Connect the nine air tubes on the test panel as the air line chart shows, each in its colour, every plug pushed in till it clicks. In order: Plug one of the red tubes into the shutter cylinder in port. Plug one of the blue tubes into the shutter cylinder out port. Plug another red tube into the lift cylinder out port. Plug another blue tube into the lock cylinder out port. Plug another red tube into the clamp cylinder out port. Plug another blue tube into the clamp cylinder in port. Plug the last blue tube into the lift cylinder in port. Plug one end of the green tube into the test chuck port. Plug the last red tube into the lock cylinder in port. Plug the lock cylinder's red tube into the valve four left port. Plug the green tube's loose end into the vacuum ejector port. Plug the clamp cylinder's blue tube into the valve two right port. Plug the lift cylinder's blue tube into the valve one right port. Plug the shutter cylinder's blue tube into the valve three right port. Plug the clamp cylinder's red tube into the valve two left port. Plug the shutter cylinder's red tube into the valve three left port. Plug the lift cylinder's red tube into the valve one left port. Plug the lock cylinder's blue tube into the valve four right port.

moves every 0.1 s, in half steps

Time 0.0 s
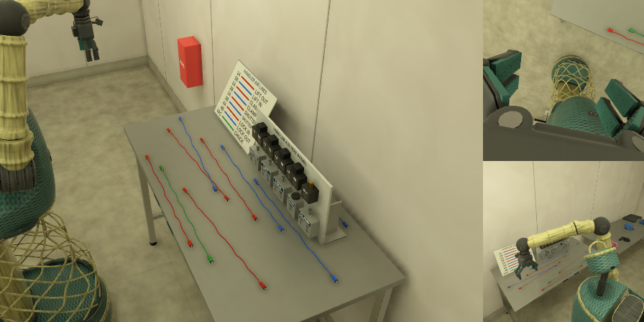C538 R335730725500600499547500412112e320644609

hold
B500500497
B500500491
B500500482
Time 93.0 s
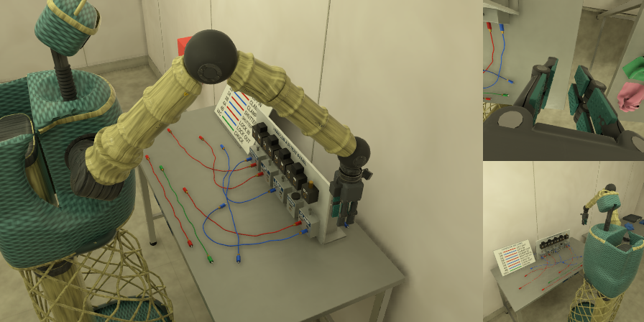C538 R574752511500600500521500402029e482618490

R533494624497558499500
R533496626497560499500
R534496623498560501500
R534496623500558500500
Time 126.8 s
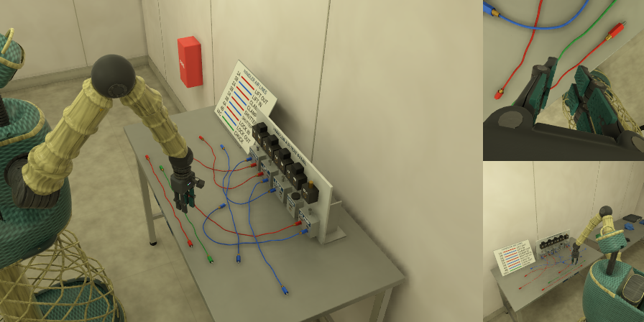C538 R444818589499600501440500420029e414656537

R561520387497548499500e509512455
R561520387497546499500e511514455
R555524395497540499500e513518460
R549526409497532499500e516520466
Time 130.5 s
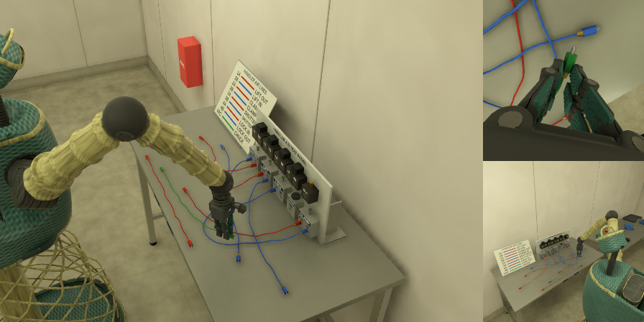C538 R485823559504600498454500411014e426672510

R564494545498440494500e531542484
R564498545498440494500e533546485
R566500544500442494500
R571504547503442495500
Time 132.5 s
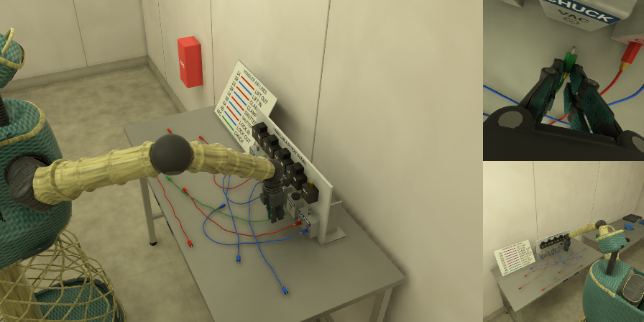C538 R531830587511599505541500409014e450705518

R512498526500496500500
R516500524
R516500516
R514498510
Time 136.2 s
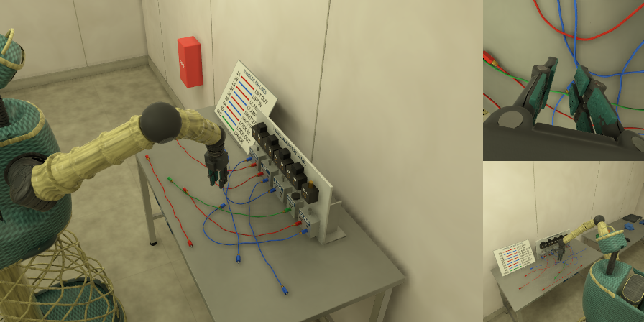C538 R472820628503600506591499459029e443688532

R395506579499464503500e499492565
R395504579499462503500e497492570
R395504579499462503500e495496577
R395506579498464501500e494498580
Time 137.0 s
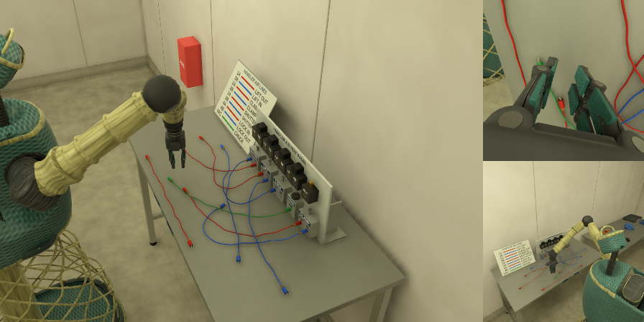C538 R426822662500600502599499513029e439686568

R397504578498464501500e479508588
R396506577498466501500e476512591
R402512575498470501500e474514590
R412516567500474500500e473516586
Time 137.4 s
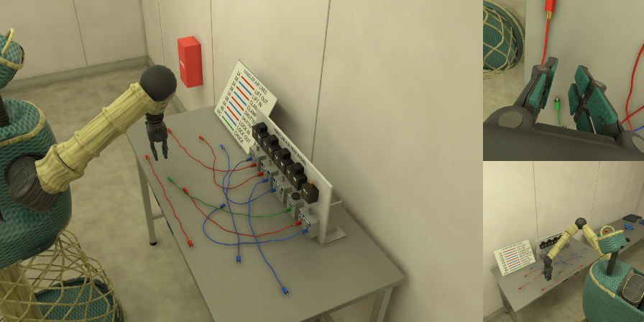C538 R407824676500600500594500534029e433688588

R425522555500482500500e475518575
R442524543501492502500
R459526530501496502500
R473520521
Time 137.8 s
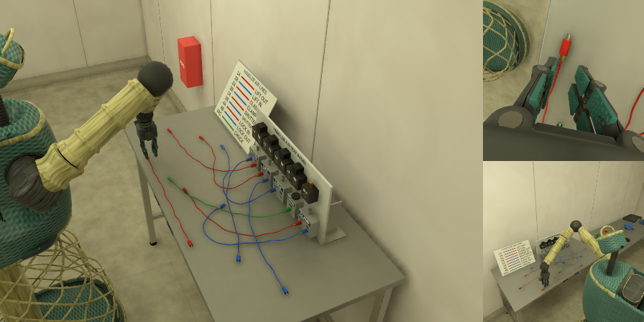C538 R393830686500600499590501543029e428692602

R483512514502500499500
hold
hold
hold
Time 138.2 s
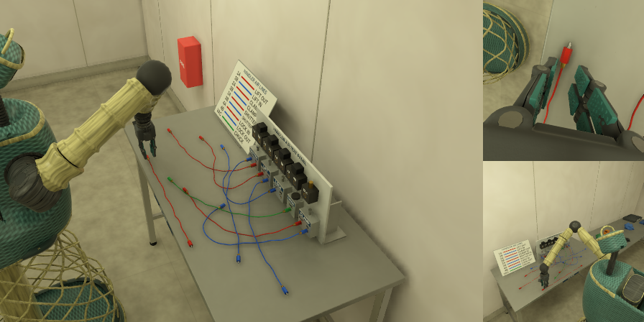C538 R392831688500600500590500543029e427692605

R500500500
R498502501
R497512499
R497524499
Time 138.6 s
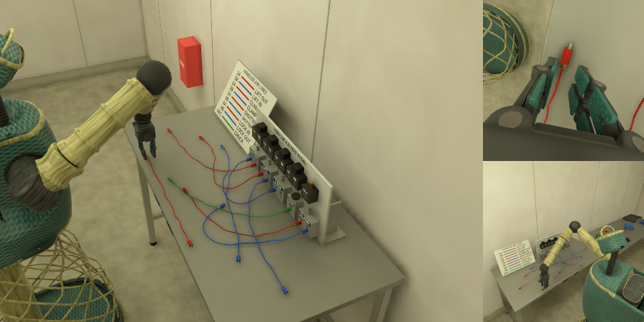C538 R391832687500600500590500543029e427693606

R497534499
R497536499500502500500e503520516
R497528499
R497518499
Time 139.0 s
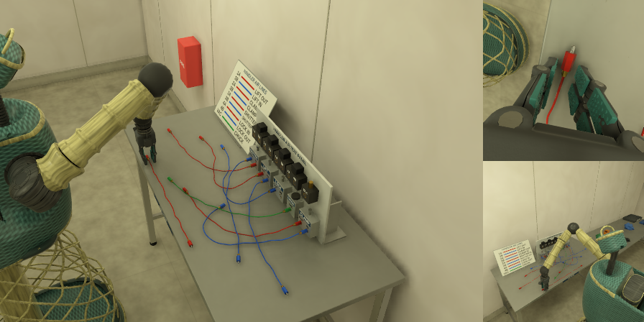C538 R391839687500600500591500542029e427696609

hold
R498502501
hold
hold
R500502500500500500471
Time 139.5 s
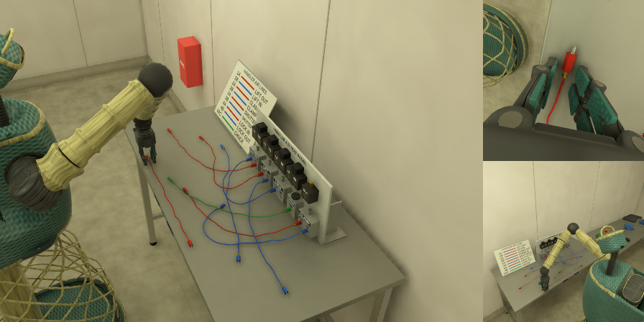C538 R391839687500600500591500542029e427697610

hold
hold
hold
R502488499
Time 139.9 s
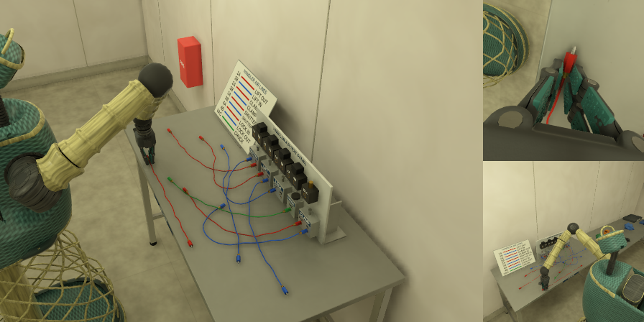C538 R391840687500600500591500542013e427697610

R508466493500502500500
R524444482500510500500e510466451
R547430464503522501500e518456425
R569438447503532501500e524456409
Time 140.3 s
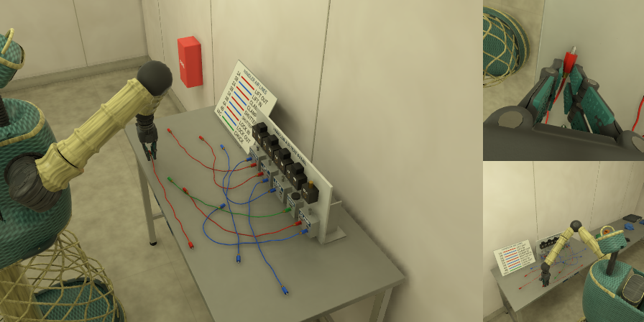C538 R396829683500600501594500534013e429690600

R587460435503536501500e527466406
R597480428503538501500e526480408
R599488427502538499500e524484409
R599490427502538499500e521488414
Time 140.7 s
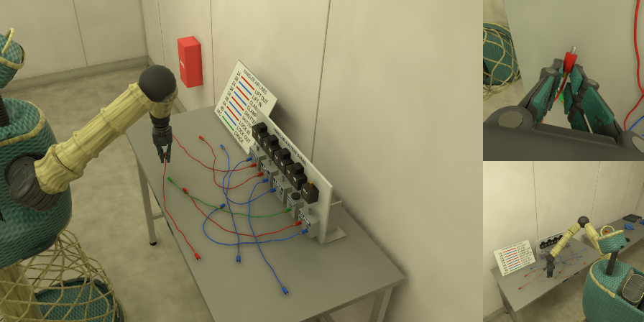C538 R416823668500600504600500507013e434684579

R598494425502536499500e519490419
R599496427502536499500e515492422
R597500428502536499500e514498424
R599500427501536497500e511500427
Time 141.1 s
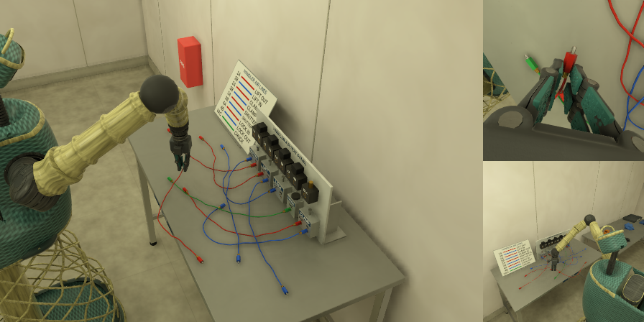C538 R438822653500600506598501479013e439683560

R601498427501536497500e509500428
R599498427501536497500e508502432
R597498428501536497500e506504437
R597500428501536497500e505506442
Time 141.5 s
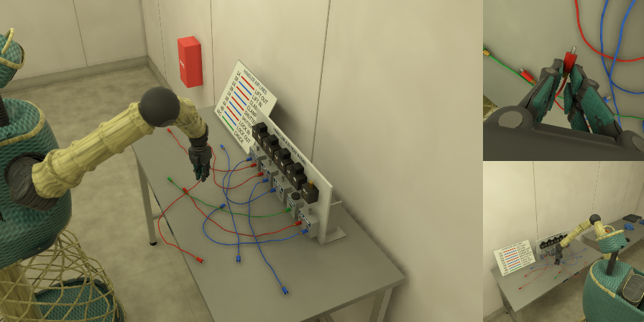C538 R457822638503600507590501456013e441684544

R599498427501536497500e504508444
R599500427501536497500e503508449
R599500427501536497500e504510453
R599500429501536497500e505512461
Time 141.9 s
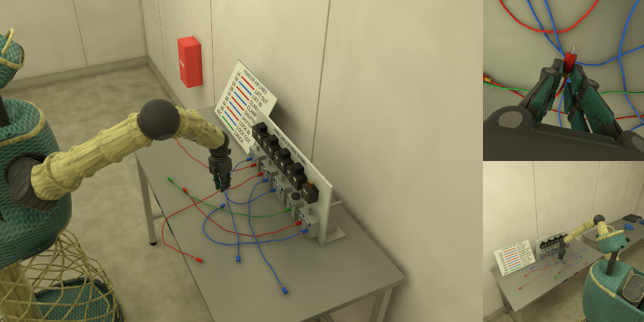C538 R482822620506600507572501431013e442687532

R601502433501536496500e507516468
R600508444501532496500e512524477
R597514461499528496500e518528497
R590520478499524498500
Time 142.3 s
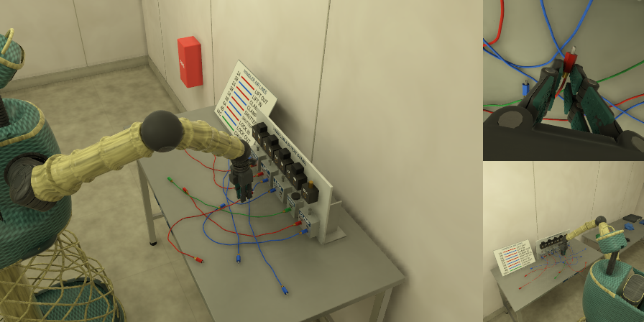C538 R503824608509599506553500416013e445692526

R577524493501518497500
R563522499501512496500
R551518503499508496500
R539514505499506498500
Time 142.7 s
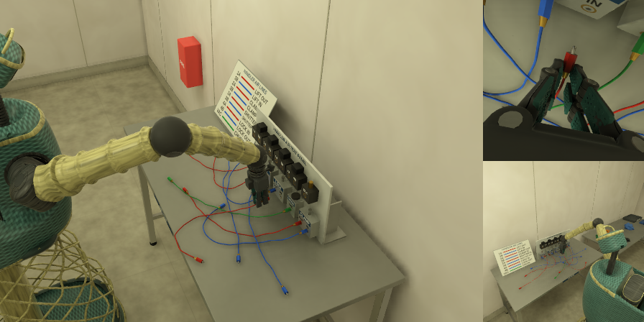C538 R518829607510599505544500410013e449699531

R526510504499506498500
R518504503
hold
hold
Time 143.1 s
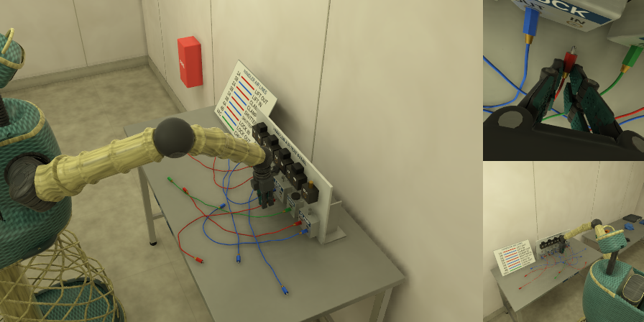C538 R523830607511599505542500409013e451701533

hold
R498500501
hold
R501500502
R505498509
